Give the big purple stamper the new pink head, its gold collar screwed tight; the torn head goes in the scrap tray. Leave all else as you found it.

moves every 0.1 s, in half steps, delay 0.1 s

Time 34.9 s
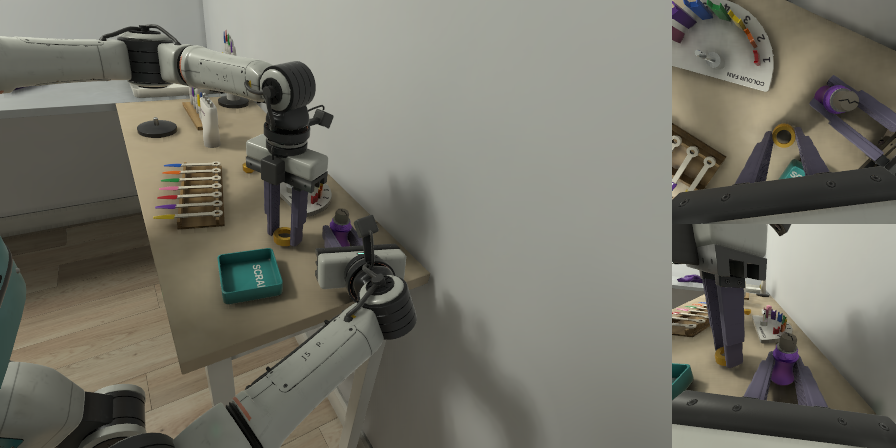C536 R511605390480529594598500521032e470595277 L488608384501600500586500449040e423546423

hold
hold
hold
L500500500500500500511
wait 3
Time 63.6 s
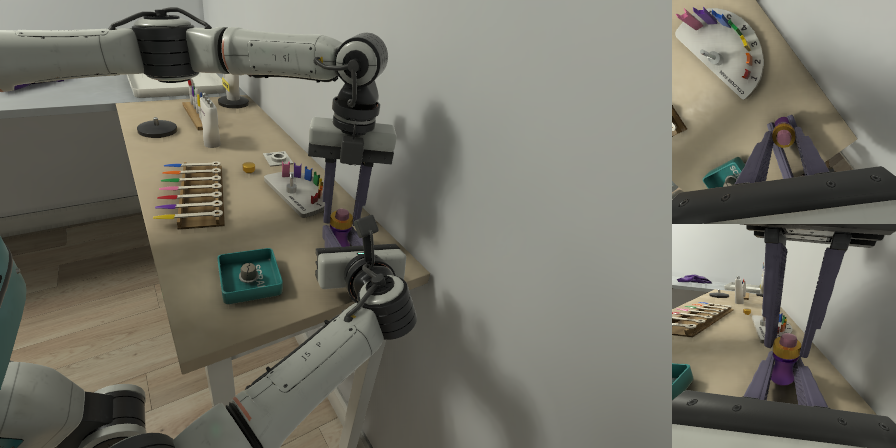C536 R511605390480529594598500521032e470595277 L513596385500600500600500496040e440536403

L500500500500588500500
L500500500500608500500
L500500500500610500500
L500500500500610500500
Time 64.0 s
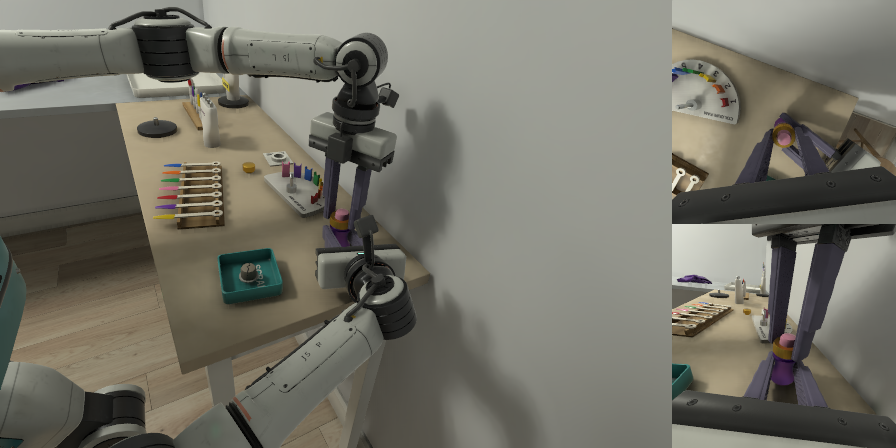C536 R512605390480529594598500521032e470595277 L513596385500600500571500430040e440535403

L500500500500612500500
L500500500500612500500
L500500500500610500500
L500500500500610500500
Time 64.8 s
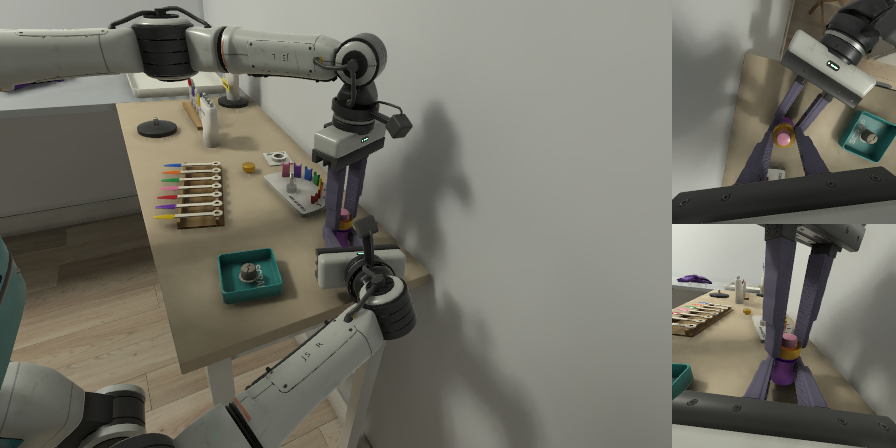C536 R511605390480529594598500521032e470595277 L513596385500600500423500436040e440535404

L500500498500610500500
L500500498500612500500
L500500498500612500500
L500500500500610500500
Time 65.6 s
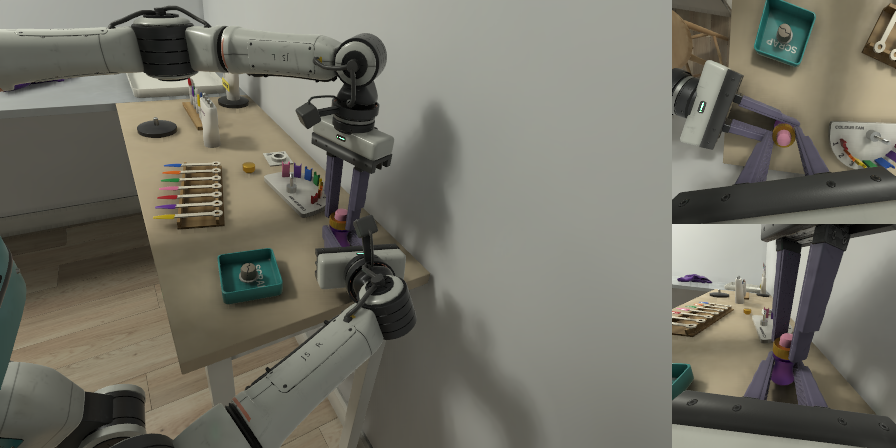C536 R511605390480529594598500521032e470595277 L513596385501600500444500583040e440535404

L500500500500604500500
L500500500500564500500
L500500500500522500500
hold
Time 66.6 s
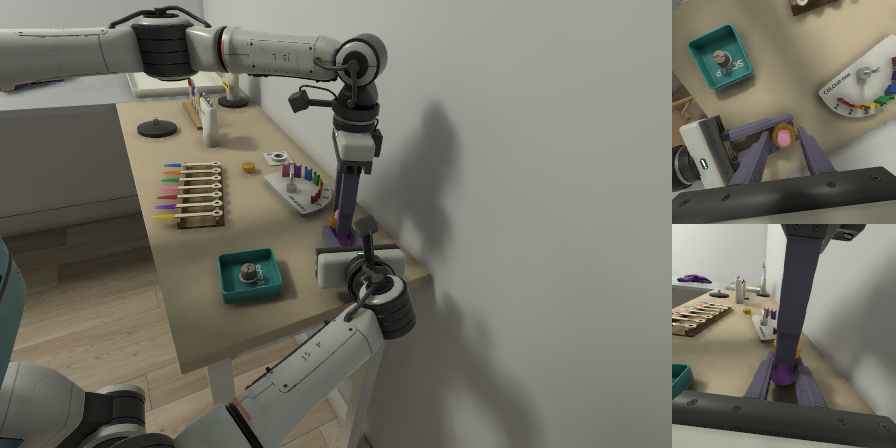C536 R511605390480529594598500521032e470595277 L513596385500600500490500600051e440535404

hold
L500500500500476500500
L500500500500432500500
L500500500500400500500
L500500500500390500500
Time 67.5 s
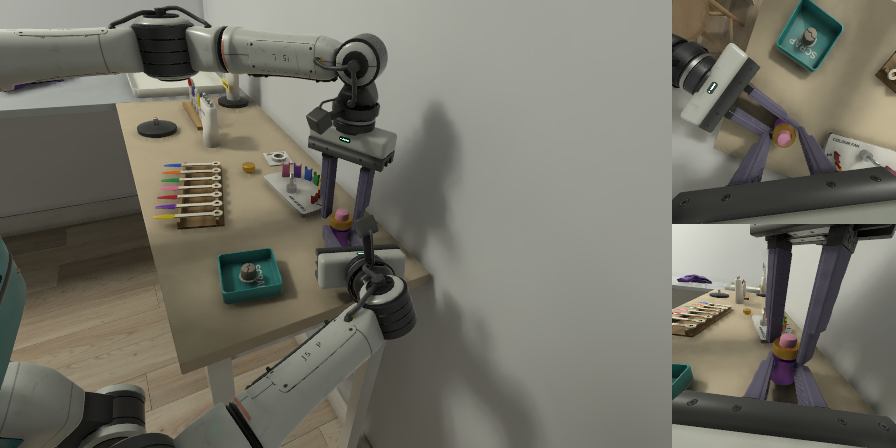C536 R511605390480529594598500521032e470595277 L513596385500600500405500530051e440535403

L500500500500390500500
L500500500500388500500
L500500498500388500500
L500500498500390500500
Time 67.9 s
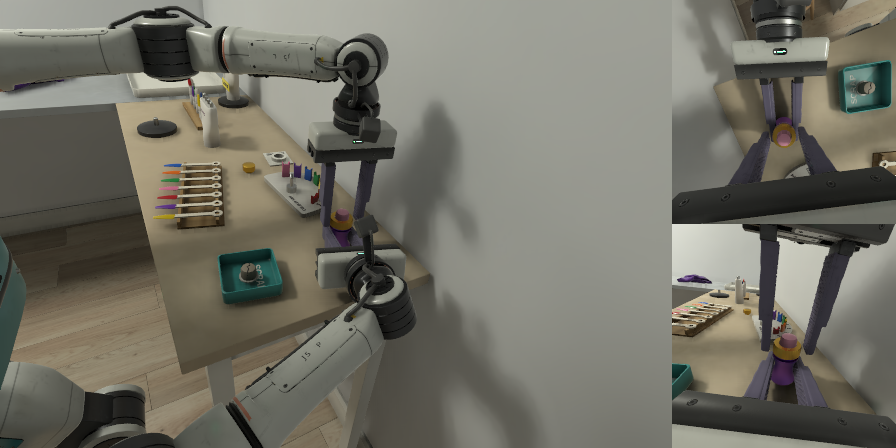C536 R511605390480529594598500521032e470595277 L513596385500600500414500449051e440535403

L500500500500390498500
L500500500500390498500
L500500500500390500500
L500500500500390500500
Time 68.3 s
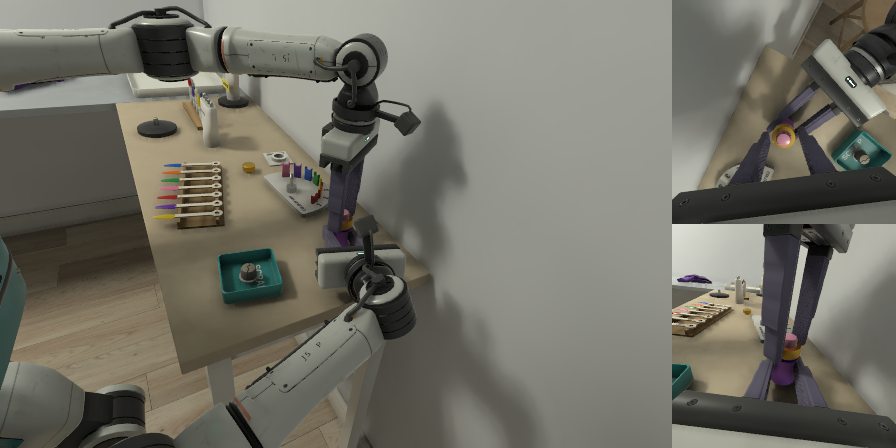C536 R511605390480529594598500521032e470595277 L513596385500600500479500402051e440535403

L500500500500390500500
L500500500500390500500
L500500500500390500500
L498500500500390500500
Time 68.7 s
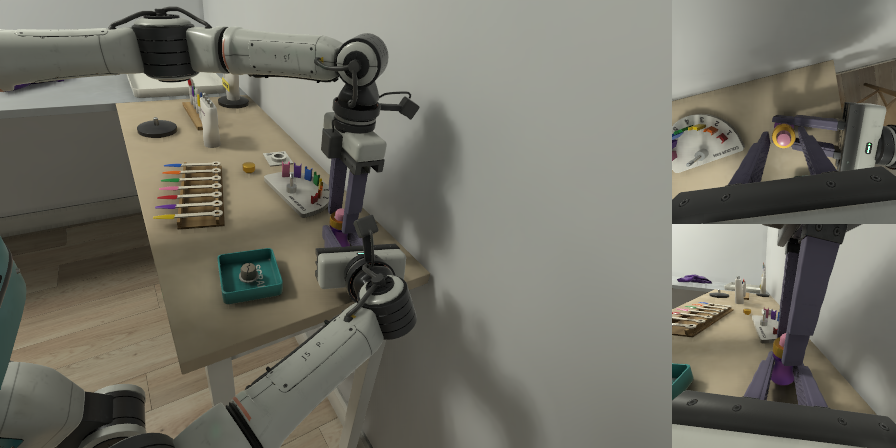C536 R511605390480529594598500521032e470595277 L513596385500600500558500419051e440535403

L498500500500390500500
L500500500500390500500
L500500500500414500500
L500500500500458500500
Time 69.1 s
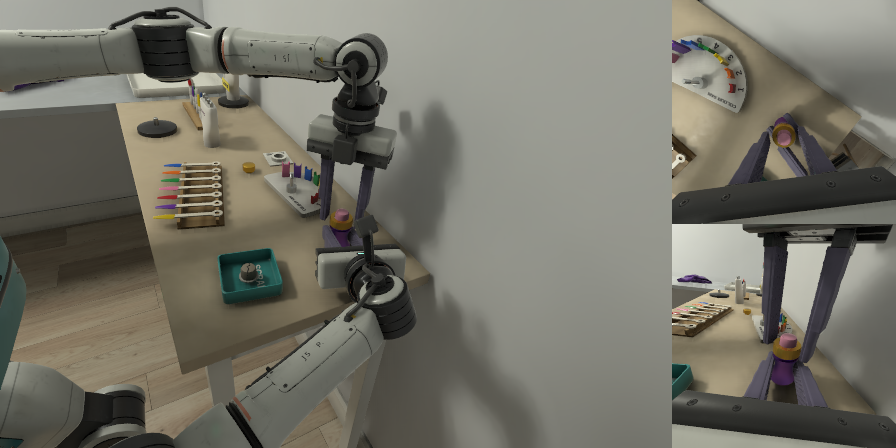C536 R511605390480529594598500521032e470595277 L513596385500600500599500486051e440536404

hold
hold
L500500500500500500460
L500500500500500500460
L500500500500500500460
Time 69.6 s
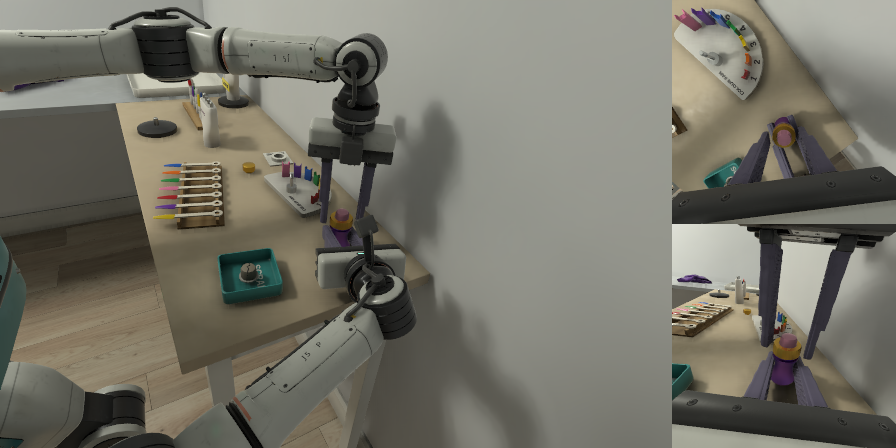C536 R511605390480529594598500521032e470595277 L513596385500600500600500497051e440536404

hold
L500500500500500500460
hold
L500500500500508500500
L500500500500546500500
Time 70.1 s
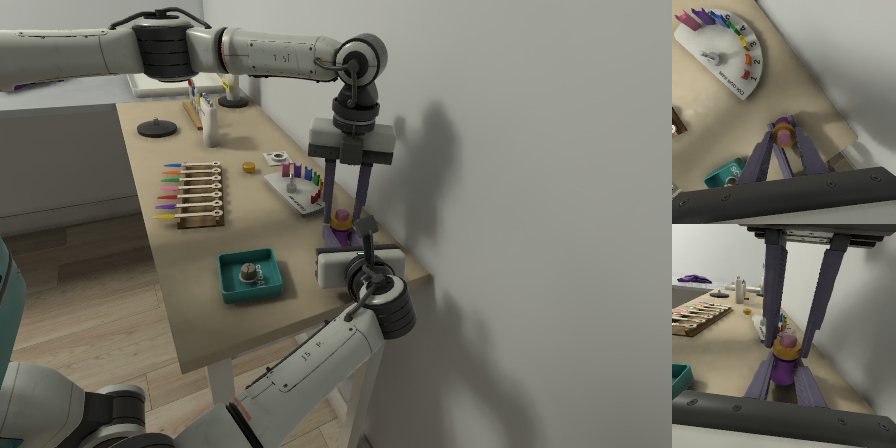C536 R511605390480529594598500521032e470595277 L513596385500600500600500494040e440536404

L500500500500588500500
L500500500500608500500
L500500500500610500500
L500500500500610500500
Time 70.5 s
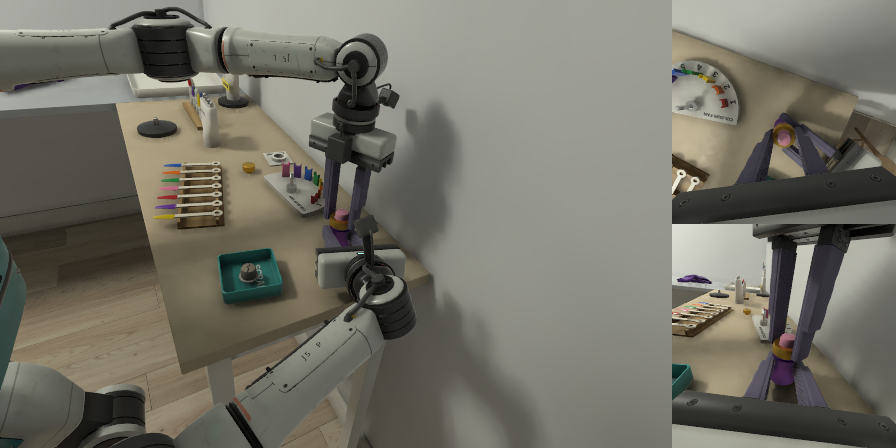C536 R511605390480529594598500521032e470595277 L513596385500600500570500429040e440535403

L500500500500610500500
L500500500500612500500
L500500500500612500500
L500500500500610500500
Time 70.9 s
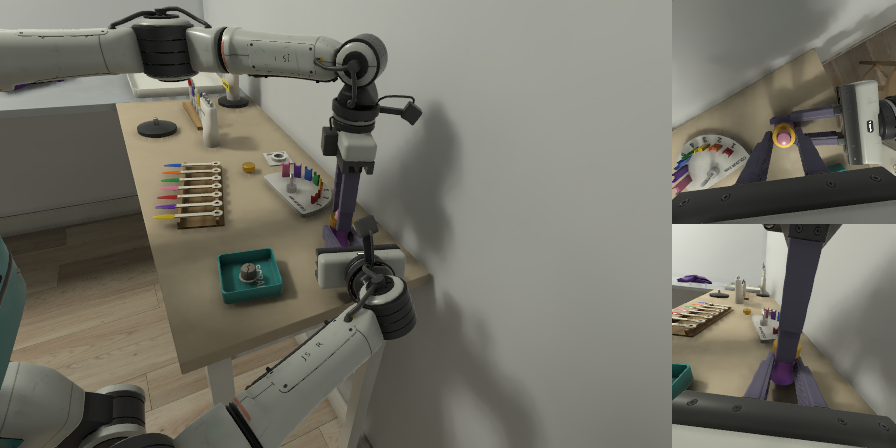C536 R511605390480529594598500521032e470595277 L513596385500600500494500400040e440535404

L500500500500610500500
L500500500500612500500
L500500500500612500500
L500500500500610500500
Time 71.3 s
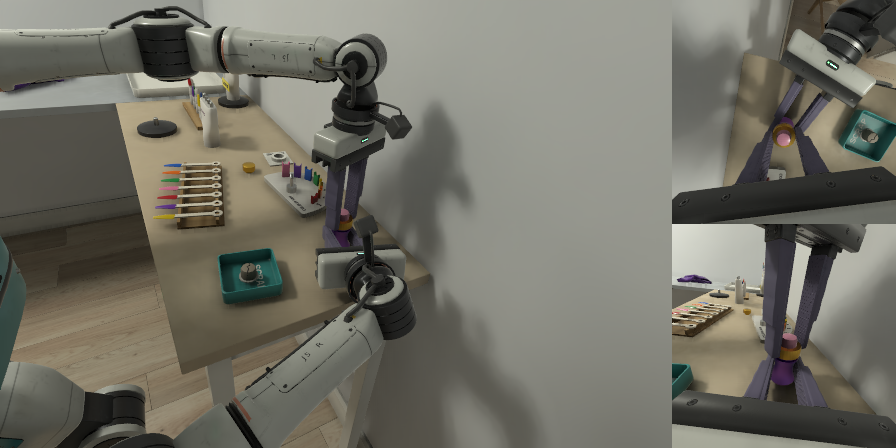C536 R511605390480529594598500521032e470595277 L513596385500600500422500437040e440535404

L500500498500610500500
L500500498500610500500
L500500498500612502500
L500500500500612502500
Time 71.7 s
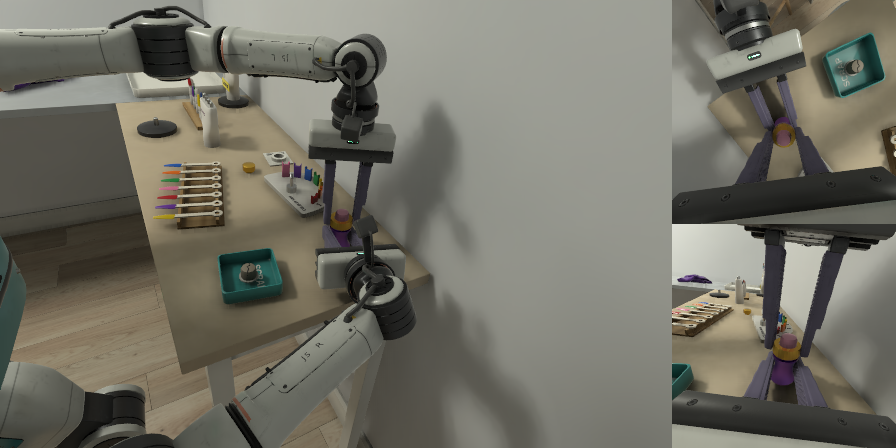C536 R511605390480529594598500521032e470595277 L513596385500600500401500516040e440535404

L500500500500610500500
L500500500500610500500
L500500500500610500500
L500500500500610500500
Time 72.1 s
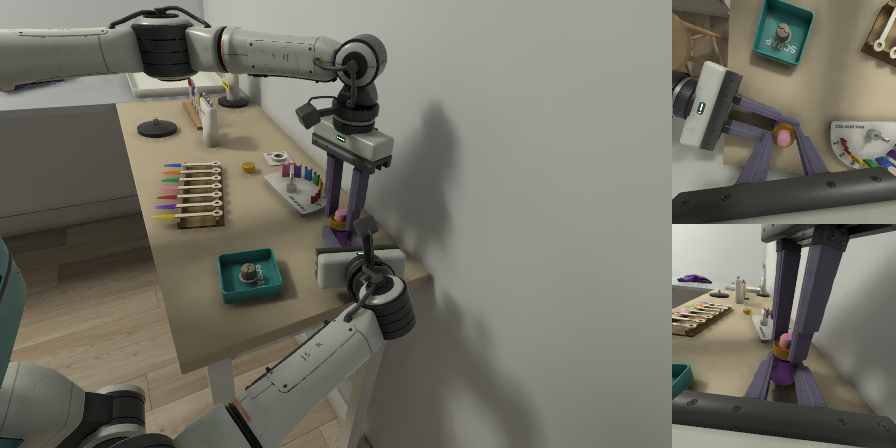C536 R511605390480529594598500521032e470595277 L513596385500600500445500583040e440535404

L500500500500604500500
L500500500500566500500
hold
hold
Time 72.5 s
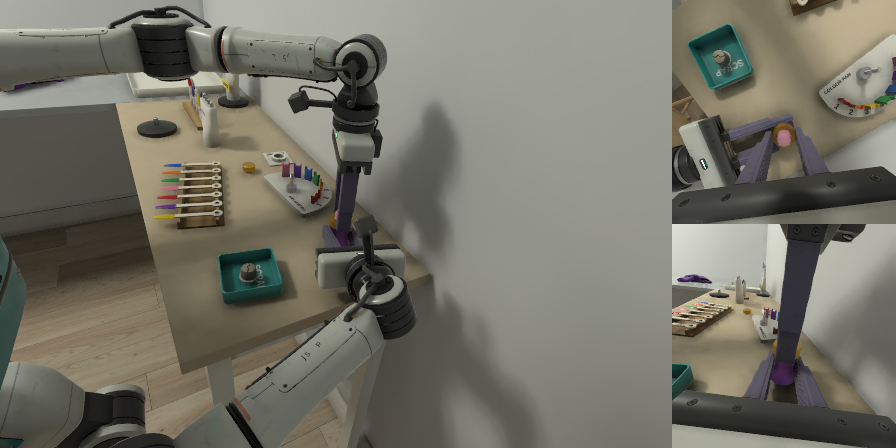C536 R511605390480529594598500521032e470595277 L513596385500600500492500600040e440535404

hold
L500500500500500500511
hold
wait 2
L500500500500476500500
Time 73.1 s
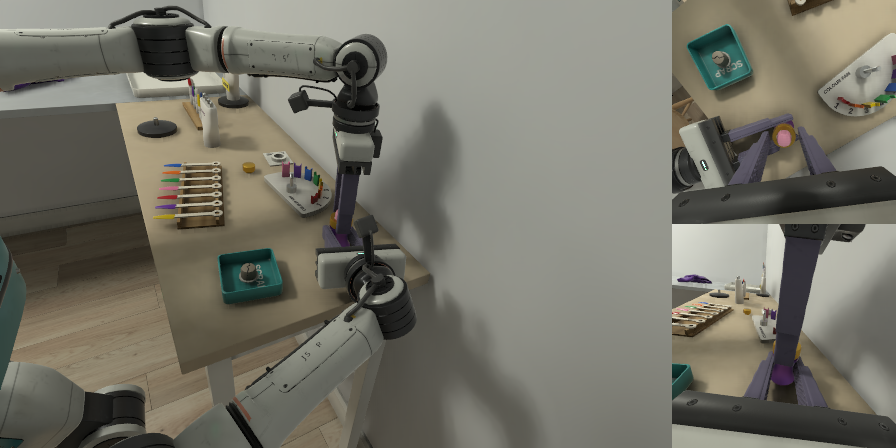C536 R511605390480529594598500521032e470595277 L513596385500600500492500600051e440535404

L500500500500430500500
L500500500500400500500
L500500500500390500500
L500500500500390500500
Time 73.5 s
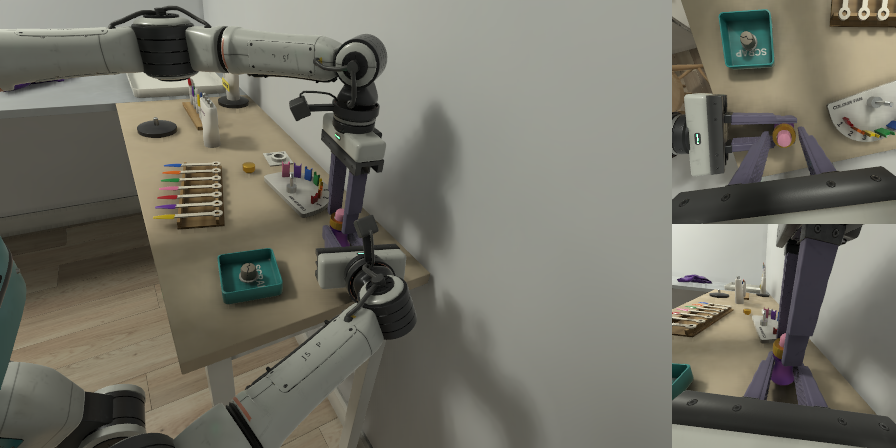C536 R511605390480529594598500521032e470595277 L513596385500600500441500581051e440535404

L500500500500390500500
L500500500500390500500
L500500500500388500500
L500500500498388500500
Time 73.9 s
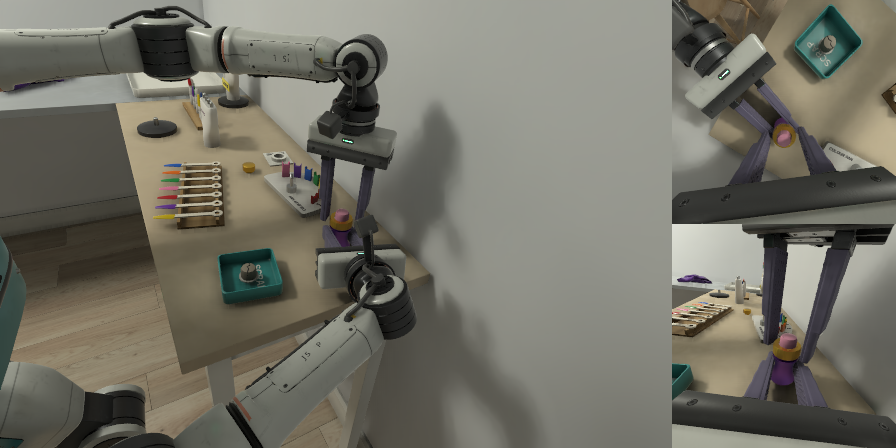C536 R511605390480529594598500521032e470595277 L513596385500600500401500511051e440535403

L500500500498390500500
L500502500500390500500
L500500500500390500500
L500500500500390500500
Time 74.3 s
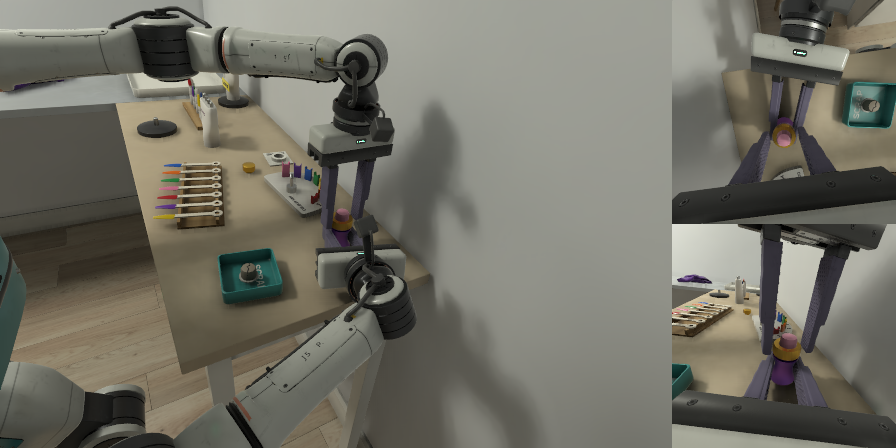C536 R511605390480529594598500521032e470595277 L513597385500600500425500433051e440535403

L500500500500388500500
L500500500500388500500
L500500500500390500500
L500500500500390500500
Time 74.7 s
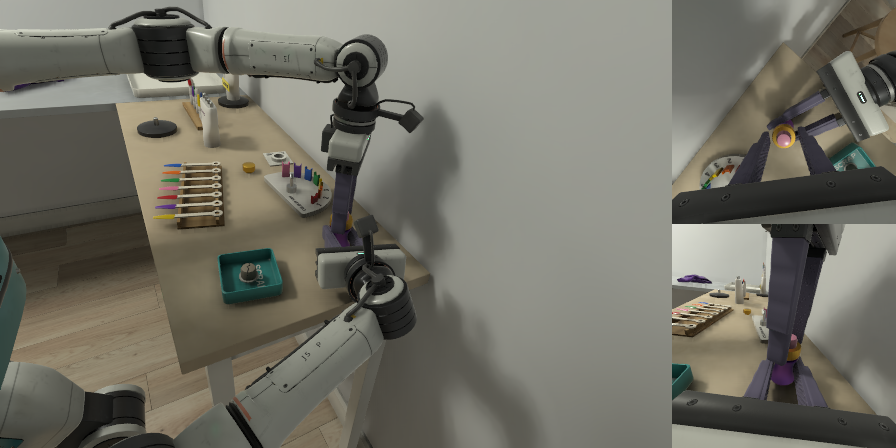C536 R511605390480529594598500521032e470595277 L513596385500600500500500400051e440535404

L500500500500390500500
L500500500500390500500
L500500500500390500500
L500500500500388500500
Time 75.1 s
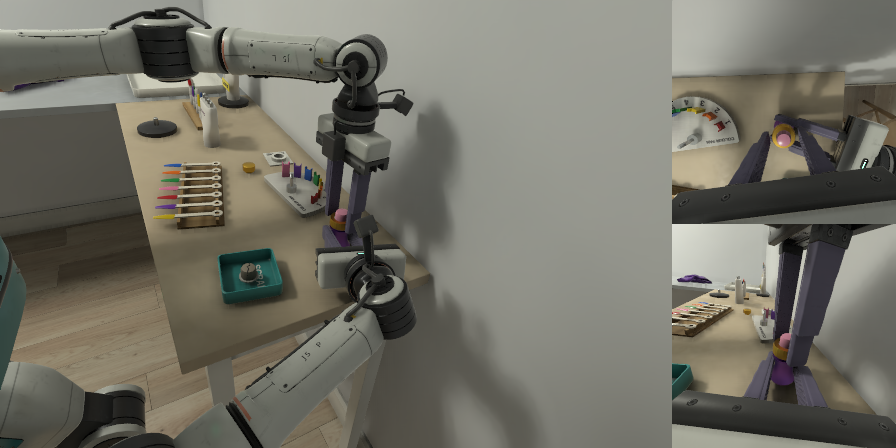C536 R511605390480529594598500521032e470595277 L513597385500600500574500432051e440536404

L500500500500388500500
L500500500500414500500
L498500500500460502500
L498500500500490502500
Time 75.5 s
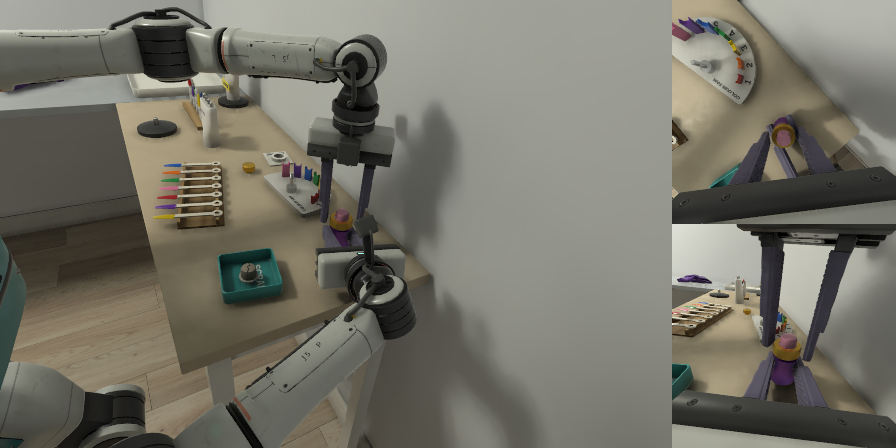C536 R511605390480529594598500521032e470595277 L513596385500600500600500495051e440536404

hold
hold
L500500500500500500460
L500500500500500500460
L500500500500500500460
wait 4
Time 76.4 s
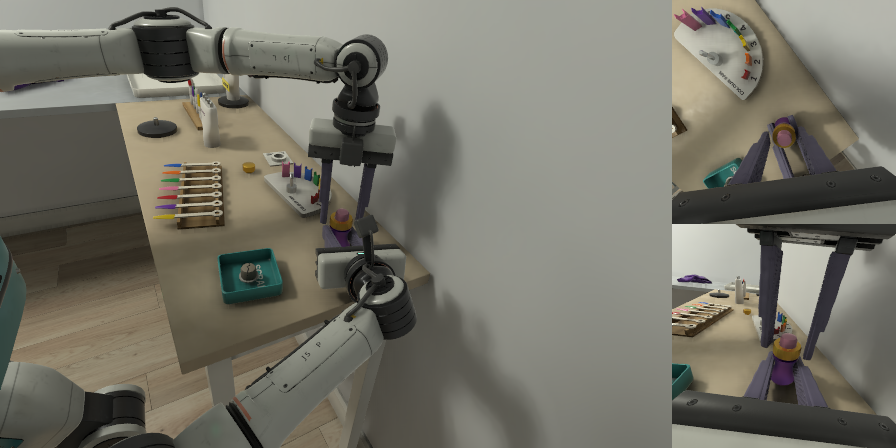C536 R511605390480529594598500521032e470595277 L513597385500600500600500497051e440536403

hold
L500500500500500500490
L500500500500500500490
L500500500500526500490
L500500500500568500500
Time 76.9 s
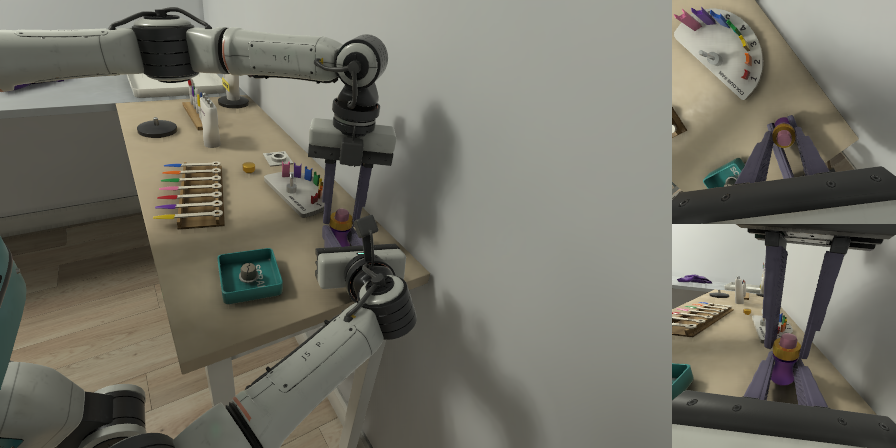C536 R511605390480529594598500521032e470595277 L513597385500600500600500495040e440536403

L500500500500598500500
L500500500500608500500
L500500500500608500500
L500500500500608500500
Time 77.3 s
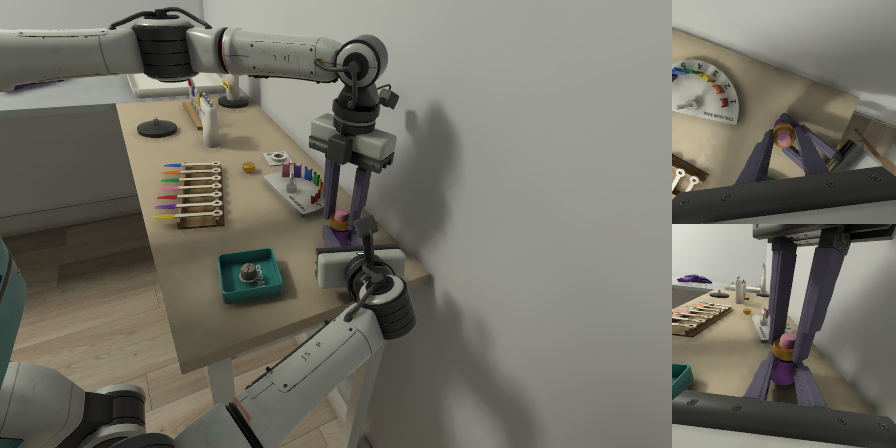C536 R511605390480529594598500521032e470595277 L513597385500600500571500430040e440535403

L500500500498608500500
L500500500498608500500
L500500500500608500500
L500500500500610500500
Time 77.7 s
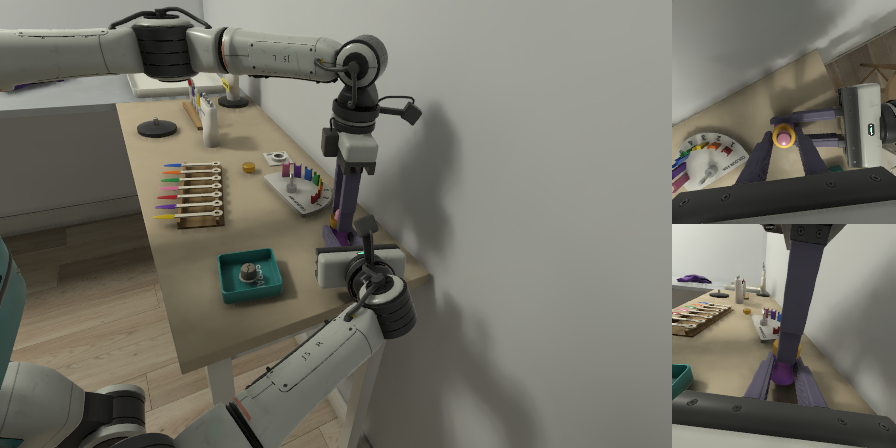C536 R511605390480529593598500521032e470595277 L513597385500600500498500400040e440535404

L500500500500610500500
L500500500500608500500
L500500500500608500500
L500500500500608500500
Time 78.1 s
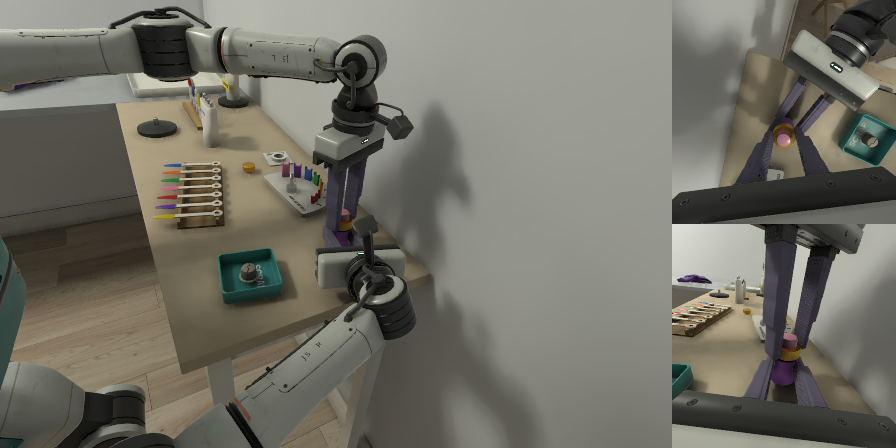C536 R511605390480529594598500521032e470595277 L513597385501600500425501433040e440535404

L500500500500608502500
L500500500500610502500
L500500500500610500500
L500500500500608500500
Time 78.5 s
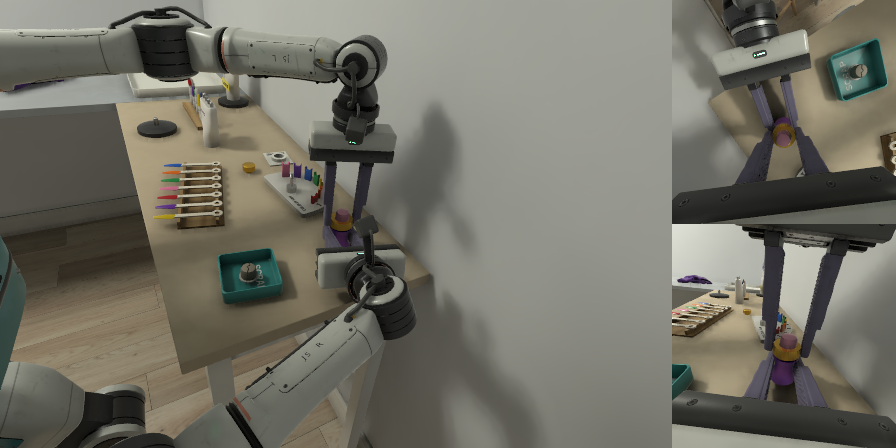C536 R511605390480529594598500521032e470595277 L513597385500600500400500509040e440535404

L500500500500608500500
L500500498500608500500
L500500500500600500500
L500500500500582502500
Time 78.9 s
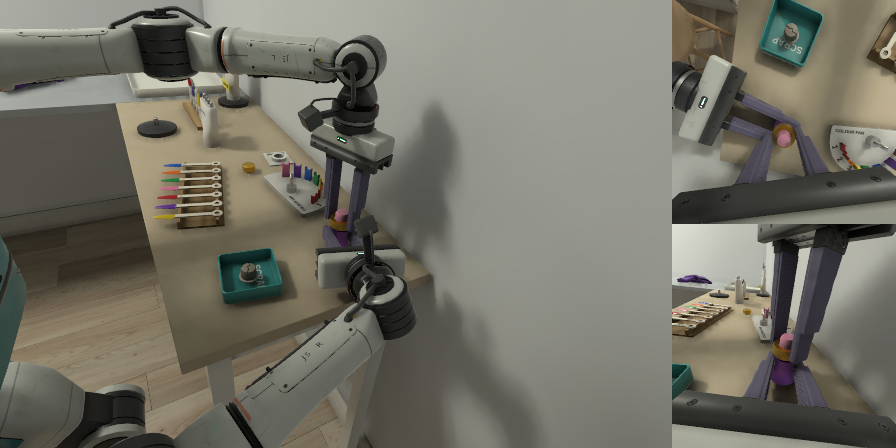C536 R511605390480529594598500521032e470595277 L513597385501600500438501578040e440535404

L500500500500570500500
L500500500500568500500
L498500500502554500500
L500500498502528500500
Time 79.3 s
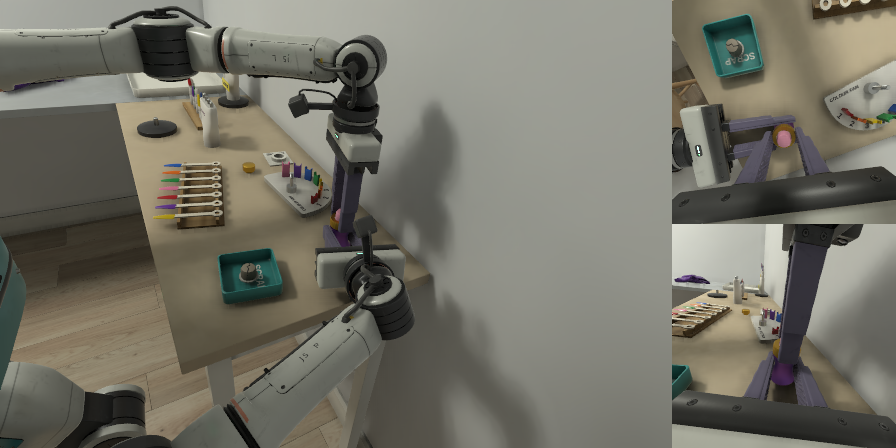C536 R512605390481529594598500520032e469596277 L513597385500600499485501599040e440535404

hold
L500500500
hold
R498502500498498500540 L500500500500502500535
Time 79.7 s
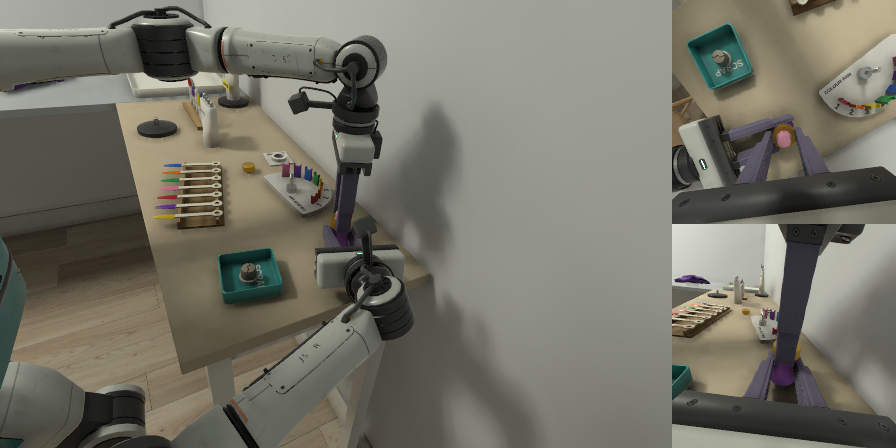C536 R512605390481529594598500520032e469596277 L513597385500600500491500600040e440535404

R498502500500498500540
R498502500500496500540
R500502500498498500540
R500498500498500500529
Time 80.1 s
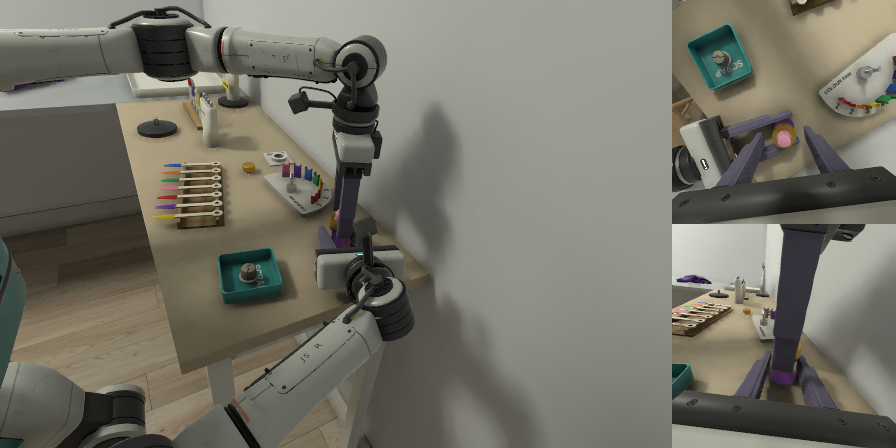C536 R511606390480529594598500521068e470595277 L513597385500600500491500600075e440535404

hold
hold
hold
R503496490 L500490500
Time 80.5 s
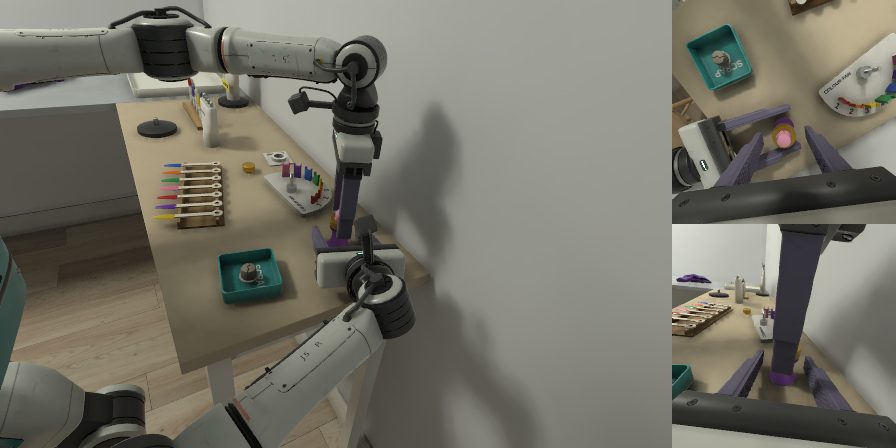C536 R511606390480530593598501521076e470595277 L513597385500600500492500600075e440535404

R507490469 L500472500
R512484451 L498450500500498498500
R513478439 L494436499499496494500
R512466433 L486430497501488486500
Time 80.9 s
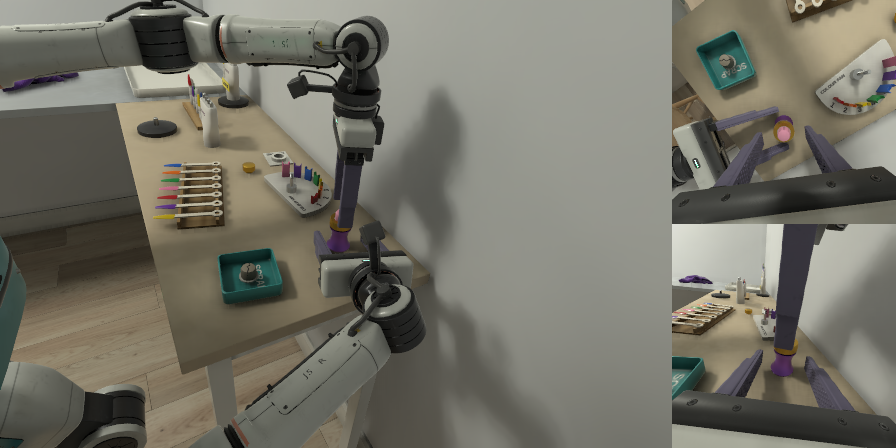C536 R514602380480530593598500520076e471597270 L512587385503600500490500600075e439531405

R512450435502498500500 L474426496500476474500
R513438439e513494467 L467428495499470466500
R511436445e516492473 L465434495499472466500
R510446455e516490476 L474448496500476472500
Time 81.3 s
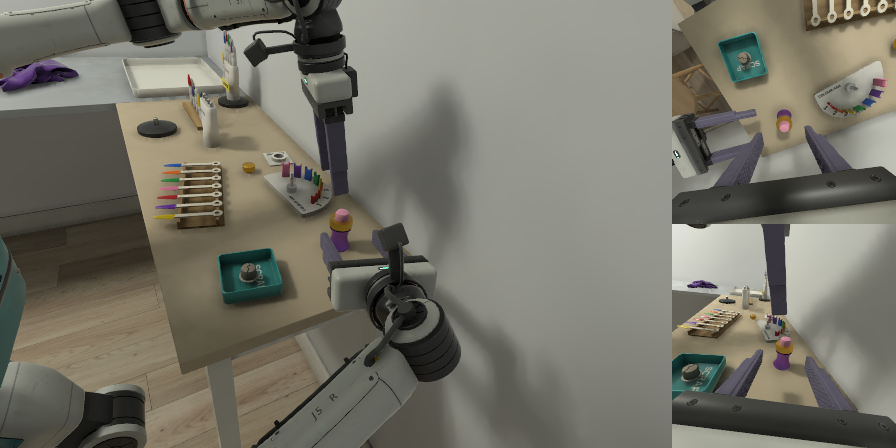C536 R516590367480529594598500521076e473596261 L506572384525597503471504596075e426525419

R509460467500500500500e513490483 L482464498498484482500
R504476482 L490478499499490490500
hold
R500498500
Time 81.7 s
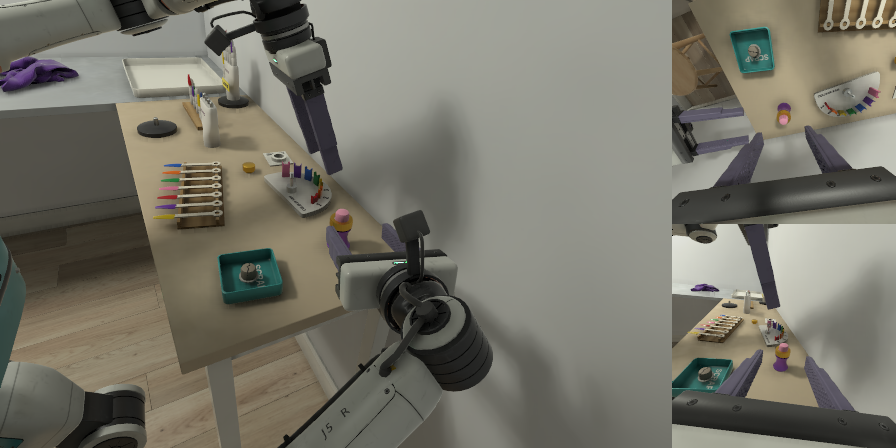C536 R517584362480529594598500521076e475595259 L503566384534594506463508593075e422523422

hold
hold
hold
hold
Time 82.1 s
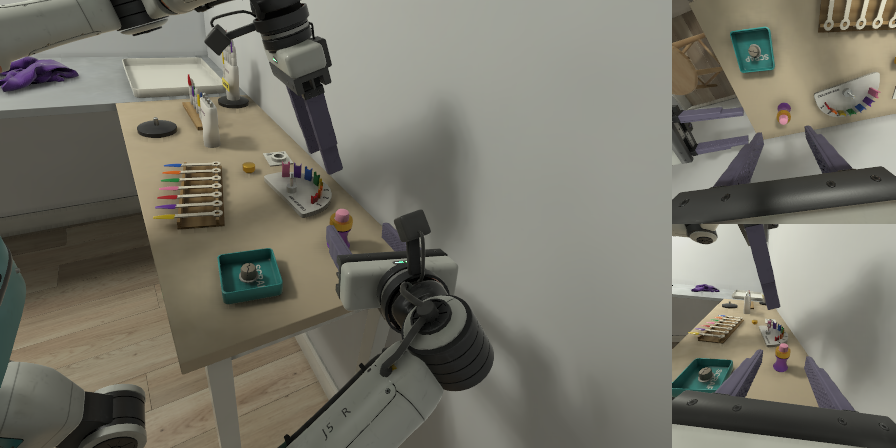C536 R517584362480529594598500521076e475595259 L503566384534594506464508593075e422523422

hold
hold
hold
hold
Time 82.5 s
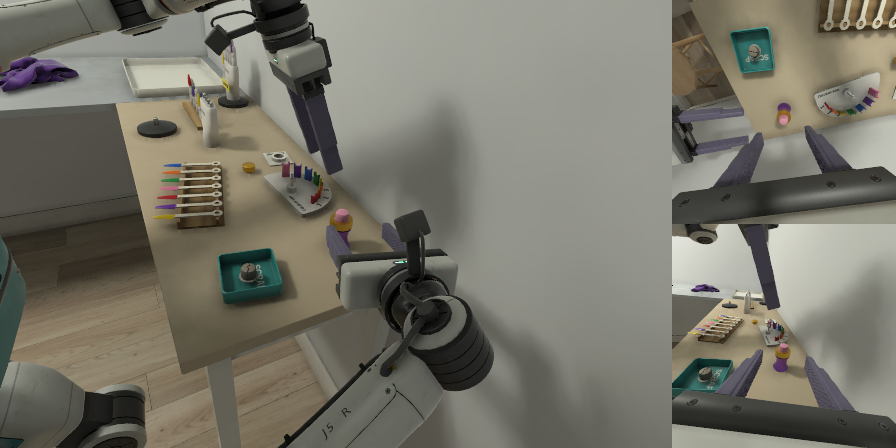C536 R517584362480529594598500521076e475595259 L503566384534594506464508593075e422524422

hold
hold
hold
hold
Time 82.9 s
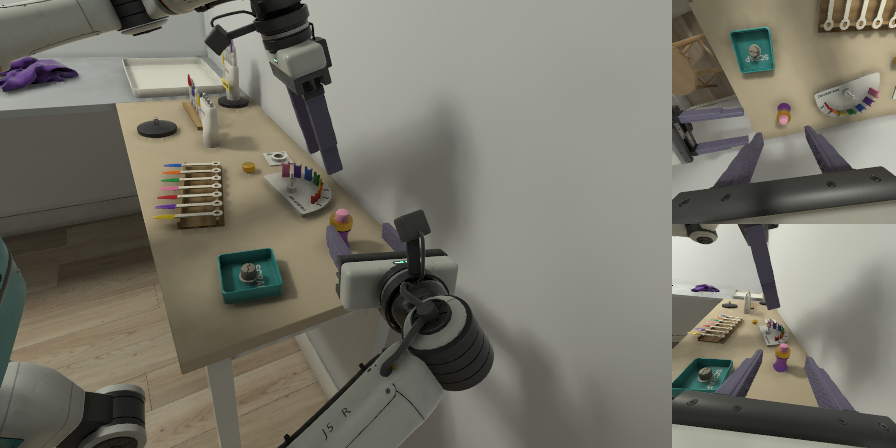C536 R517584362480529594598500521076e475595259 L503566384534594506464508593075e422524422

done
